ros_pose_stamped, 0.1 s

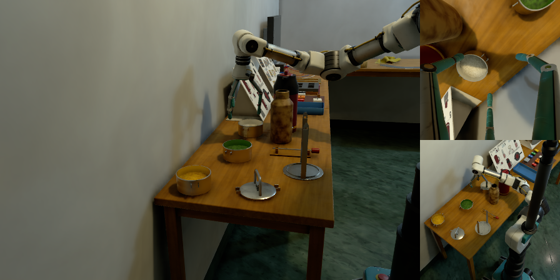R 665 -332 124, 7 -10 -99, 98 17 6, 138, tips 0 -76 199, 65 38 199, -66 37 200. Camera 333 1051 523, 30 -89 -35, -95 -31 -4
pose: {position: {x: 0.6648, y: -0.3321, z: 0.1241}, orientation: {x: 0.644, y: 0.762, z: -0.013, w: 0.059}}
gripper: {position: 0.1382}
thumb: {thumb_x: 0.0000, thumb_y: -0.0757, thumb_z: 0.1993}
index: {index_x: 0.0652, index_y: 0.0377, index_z: 0.1995}
middle: {middle_x: -0.0655, middle_y: 0.0374, middle_z: 0.1996}

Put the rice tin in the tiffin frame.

pose: {position: {x: 0.6744, y: -0.3658, z: 0.1284}, orientation: {x: 0.521, y: 0.853, z: -0.003, w: 0.033}}
gripper: {position: 0.1381}
thumb: {thumb_x: 0.0000, thumb_y: -0.0750, thumb_z: 0.1991}
index: {index_x: 0.0655, index_y: 0.0378, index_z: 0.1995}
middle: {middle_x: -0.0654, middle_y: 0.0375, middle_z: 0.1996}
